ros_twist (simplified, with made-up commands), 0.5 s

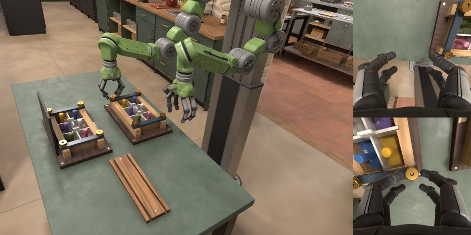R 563 -199 86, 0 0 -100, 99 -17 0, 34, tips 18 -25 146, 18 25 147, -18 24 146, -18 -24 146. L 440 199 167, 0 0 -100, 3 -100 0, 69, tips 18 43 147, 18 -43 146, -18 -42 146, -18 42 147. Base. Camera 964 850 697, -51 -66 -55, -82 57 9

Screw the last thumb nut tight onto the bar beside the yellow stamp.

right_twist: {linear: {x: 0.029, y: 0.010, z: 0.008}, angular: {x: 0.00, y: 0.00, z: 1.77}}
right_gripper: {position: 0.036}
right_thumb: {thumb_x: 0.000, thumb_y: -0.002, thumb_z: 0.000}
right_index: {index_x: 0.000, index_y: 0.002, index_z: 0.000}
right_middle: {middle_x: 0.000, middle_y: 0.002, middle_z: 0.000}
right_ring: {ring_x: 0.000, ring_y: -0.002, ring_z: 0.000}
left_twist: {linear: {x: 0.000, y: 0.000, z: 0.000}, angular: {x: 0.00, y: 0.00, z: 0.00}}
left_gripper: {position: 0.070}
left_thumb: {thumb_x: 0.000, thumb_y: 0.000, thumb_z: 0.000}
left_index: {index_x: 0.000, index_y: 0.000, index_z: 0.000}
left_middle: {middle_x: 0.000, middle_y: 0.000, middle_z: 0.000}
left_ring: {ring_x: 0.000, ring_y: 0.000, ring_z: 0.000}
cmd_vel: {linear: {x: 0.000, y: 0.000}, angular: {z: 0.000}}
